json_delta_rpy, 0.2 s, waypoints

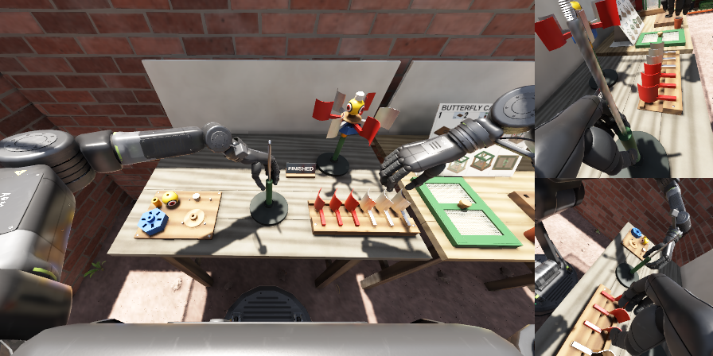R 344 -337 253, 0 0 -100, 1 100 0, 34, tips 15 22 124, 21 72 125, 4 71 125, -12 72 122, -28 74 109. L 429 -5 154, -33 -22 -92, -57 83 1, 29, tips 15 -25 125, 21 -68 126, 4 -69 125, -13 -69 122, -28 -70 109. Base. Head 0 50. Camera 69 -1 612, 64 0 -77, 0 -100 0

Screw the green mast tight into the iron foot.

{"right": {"position": {"x": 0.6, "y": -0.3, "z": 0.1}, "rotation": {"roll": 0.1, "pitch": -0.1, "yaw": -0.3}, "thumb": {"thumb_x": 0.1, "thumb_y": -0.4, "thumb_z": 0.1}, "index": {"index_x": 0.0, "index_y": -0.5, "index_z": 0.1}, "middle": {"middle_x": 0.0, "middle_y": -0.1, "middle_z": 0.0}, "ring": {"ring_x": 0.0, "ring_y": 0.6, "ring_z": 0.0}, "little": {"little_x": 0.2, "little_y": -0.2, "little_z": 0.0}}, "left": {"position": {"x": 1.1, "y": 0.3, "z": 0.2}, "rotation": {"roll": 0.1, "pitch": 0.0, "yaw": 14.3}, "grip": 0.29, "thumb": {"thumb_x": 0.0, "thumb_y": -1.1, "thumb_z": 0.0}, "index": {"index_x": 0.0, "index_y": 0.2, "index_z": 0.0}, "middle": {"middle_x": 0.0, "middle_y": 0.4, "middle_z": -0.1}, "ring": {"ring_x": 0.0, "ring_y": -0.1, "ring_z": 0.0}, "little": {"little_x": 0.1, "little_y": 0.5, "little_z": 0.0}}, "base": {"forward": -0.3, "left": -0.3, "turn_left": 0.0}}
